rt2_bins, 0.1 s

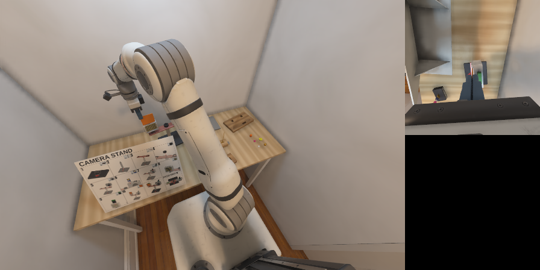R 599 219 298, 0 1 -100, 99 12 0, 1. Base. Camera -5 121 774, 59 -25 -77, -38 -92 0

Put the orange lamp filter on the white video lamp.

0 128 128 126 128 128 128 255 128 128 128
